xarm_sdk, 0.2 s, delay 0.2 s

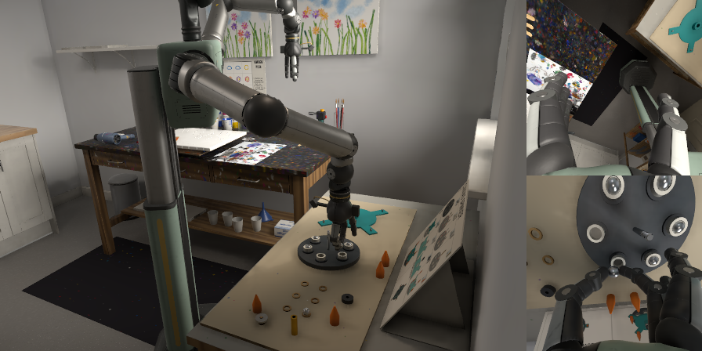R 488 -363 883, 1 3 -100, 49 87 3, 14, tips 0 -17 144, 23 78 145, 0 14 146, -23 79 145. L 426 388 1310, 0 0 -100, 0 -100 0, 126, tips 0 76 145, 23 -74 147, 0 -74 147, -23 -74 147. Base. Camera 267 -1434 1491, 0 94 -33, 100 -2 -5
right.set_servo_cartesian([488.0, -362.8, 883.4, 178.5, -0.3, 150.3])
right.set_gripper_position(91)
right.move_thumb(0.0, -17.1, 144.2)
right.move_index(23.0, 77.8, 145.0)
right.move_middle(0.0, 14.1, 145.9)
right.move_ring(-23.0, 79.1, 144.9)
left.set_servo_cartesian([426.3, 387.9, 1310.4, -179.9, 0.2, 0.0])
left.set_gripper_position(850)
left.move_thumb(0.0, 75.7, 144.9)
left.move_index(23.0, -74.1, 146.5)
left.move_middle(0.0, -74.1, 146.5)
left.move_ring(-23.0, -74.1, 146.5)
base.move(0.0, 0.0, 0.0)

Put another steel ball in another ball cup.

right.set_servo_cartesian([493.3, -356.4, 856.7, 178.2, -0.1, 150.4])
right.set_gripper_position(0)
right.move_thumb(0.0, -16.6, 143.7)
right.move_index(23.0, 78.5, 144.5)
right.move_middle(0.0, 12.7, 145.5)
right.move_ring(-23.0, 78.6, 145.1)
left.set_servo_cartesian([425.4, 387.1, 1310.8, -179.8, 0.2, 0.0])
base.move(-0.1, 0.1, 0.0)
